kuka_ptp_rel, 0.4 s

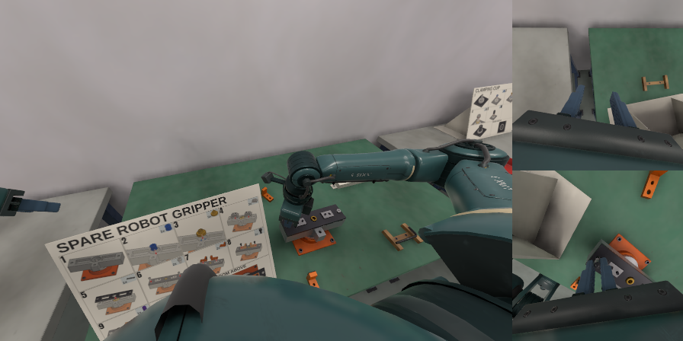R joints 71 57 -87 129 -107 85 22, 337 -196 973, 1 1 -100, 77 -64 0, 12. L joints 106 85 -104 114 -94 62 13, 467 376 1104, 47 -15 -87, -30 -95 1, 48. Torso joints 493. Base. Head -17 43. Camera 109 -24 1426, 70 -22 -68, -29 -96 0

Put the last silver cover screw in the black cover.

R: PTP_REL {A1 -0.06, A2 -0.65, A3 -0.18, A4 -1.30, A5 0.68, A6 0.50, A7 -0.67}
R: GRIP(0.0)
